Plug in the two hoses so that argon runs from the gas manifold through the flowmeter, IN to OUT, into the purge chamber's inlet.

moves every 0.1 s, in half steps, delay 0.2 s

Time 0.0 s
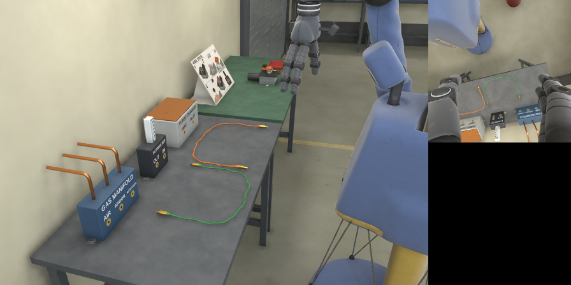C528 R559595516500600500442500419152t500408677i515590678m485590678e639546602

R503498500
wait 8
Rt500501500i500499500m500499500
Rt500509500i500491500m500491500
Rt500512500i500488500m500488500
Rt500511500i500489500m500489500
Rt500509499i500490499m500490499
Rt500507500i500489500m500489500
Rt500506500i500489500m500489500
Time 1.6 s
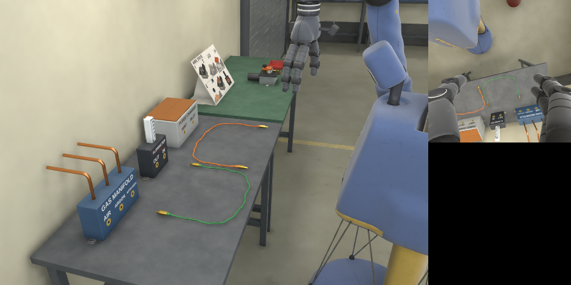C528 R559595516500600500442500419136t500419677i515579679m485579679e639546602

Rt500506500i500489500m500489500
Rt500507500i500489500m500489500
R504498498t500507500i500489500m500489500
R505496496t500508500i500489500m500489500
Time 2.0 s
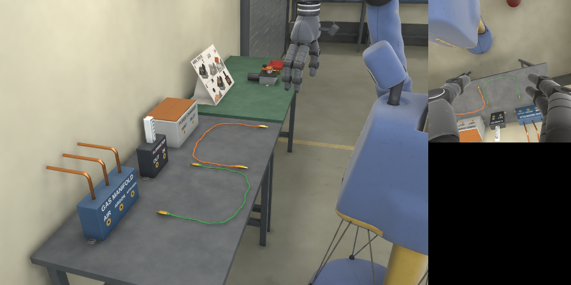C528 R559595516500600500442500419116t500428677i515566678m485566678e639546602

Rt500508500i500489500m500489500
Rt500509499i500488497m500488497
Rt500509499i500488492m500488492
Rt500509500i500488487m500488487
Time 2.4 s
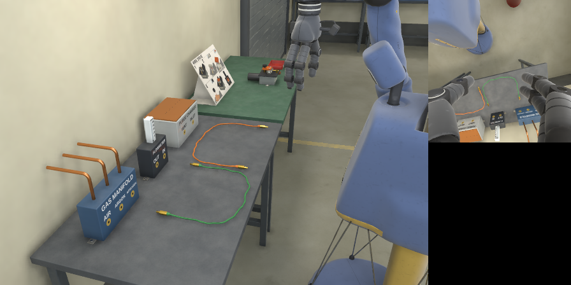C528 R559594516500600500442500419094t500437677i515553678m485553678e639546602

Rt500509501i500488485m500488485
Rt500512494i500489489m500489489 B500503501
Rt500512490i500490494m500490494 B500509503
Rt500512485i500498498m500498498 B500517505
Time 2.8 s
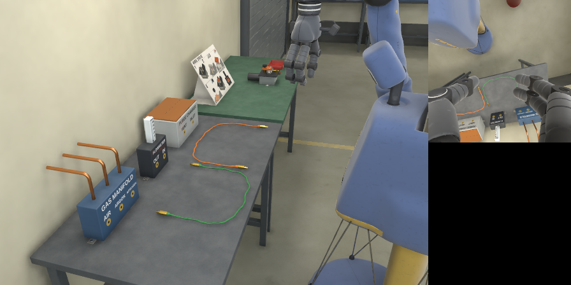C528 R559594516500600500442500419067t500447677i515537666m485537666e639546602

Rt500512486i500496499m500496499 B500525508
Rt500510491 B500532511
Rt500508496i500497500m500497500 B500539513
Rt500503501i500499500m500499500 B500547515
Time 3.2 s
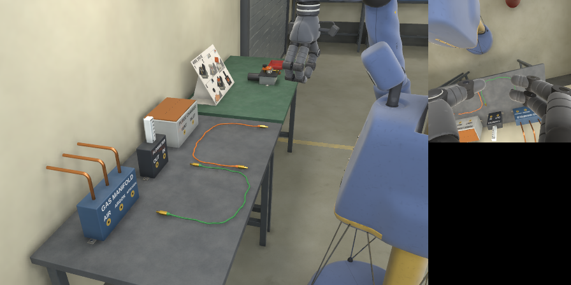C528 R556594510500600500443500418044t500463663i515530660m485530660e635546596

Rt500499502i500495498m500495498 B500552517
R501500496t500498500i500499500m500499500 B499558519
Rt500503499 B499563520
Ri500502501m500502501 B499567521
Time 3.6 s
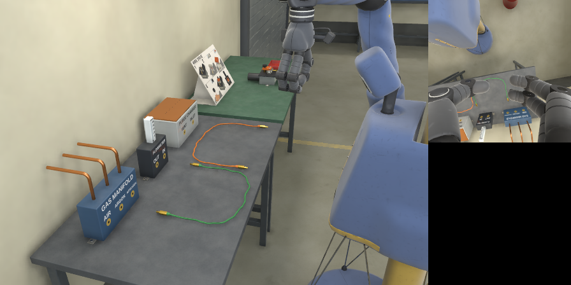C528 R548594490500600500447500415035t500469660i515527660m485527660e623546580

B499570522
Rt500501500 B499572523
B499574524
B499575524
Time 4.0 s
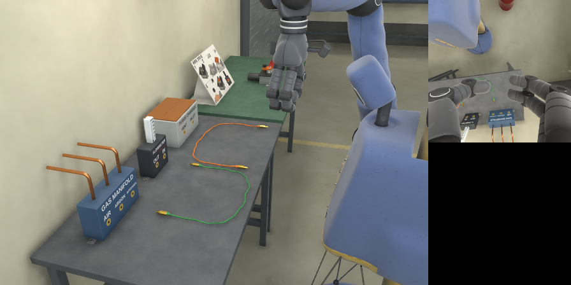C528 R537594459500600500452500412032t500472659i515526660m485526660e607546554

B499574524
B499572524
B499571523
B499567521
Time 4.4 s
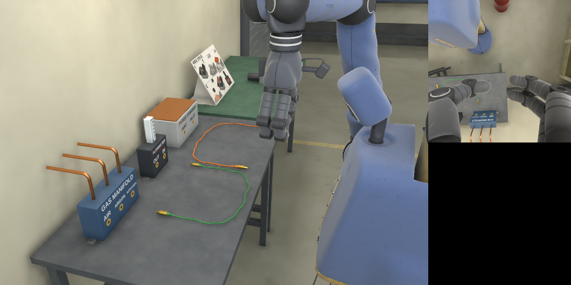C528 R529594429500600500457500410032t500472659i515526660m485526660e591546524

B499564520
B500559519
B500553517
B500547515
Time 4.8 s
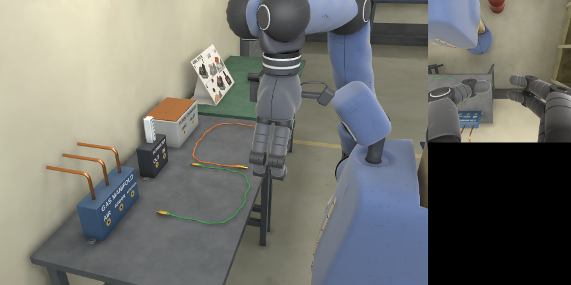C528 R521594392500600500464500407032t500472659i515526660m485526660e578546496

B500541513
B500534511
B500527509
B500518506
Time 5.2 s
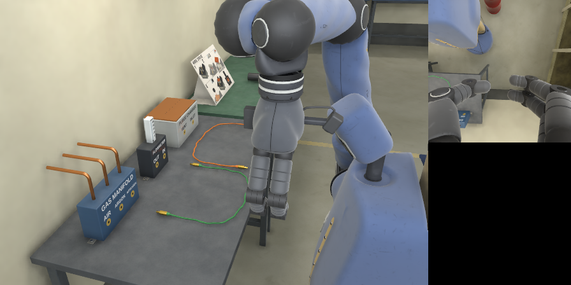C528 R517595369500600500468500405032t500472659i515526660m485526660e569546475

B500510503
hold
hold
hold
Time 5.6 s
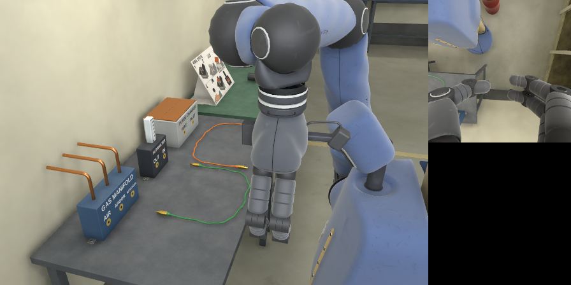C528 R516594359500600500470500405032t500472659i515526660m485526660e566546467

hold
hold
R503494500
R503486502e499490502
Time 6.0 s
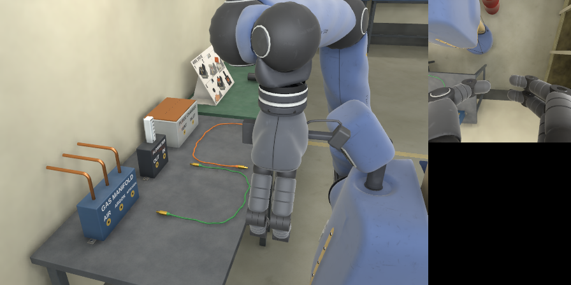C528 R516594359500600500470500405032t500472659i515526660m485526660e566546466

R503478502e502478501
R503472500e503470500
R504464498e498466499
R503456500e494460501
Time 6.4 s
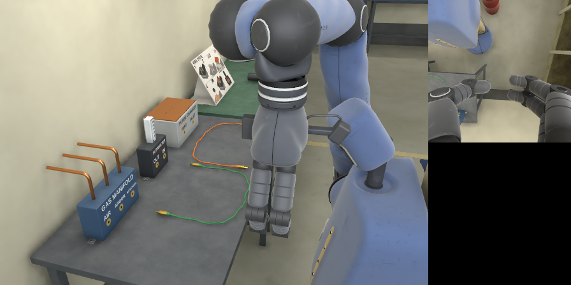C528 R516592360500600500470500405032t500472659i515526660m485526660e566544467

R503448500e493456502
R503444500e489458504
R503450500e493458502
R503452500e497458500
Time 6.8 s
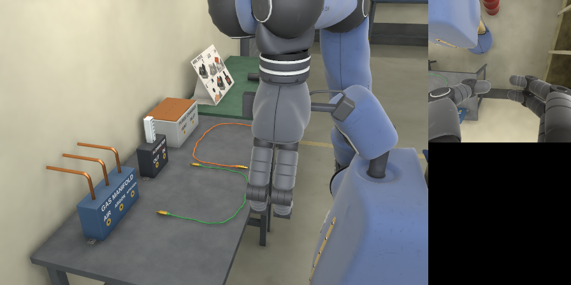C528 R516583360500600500470500405032t500472659i515526660m485526660e565536467

R503454500e500456500
R506456499e500458500
R503458500e501458498
R503456500e500458500
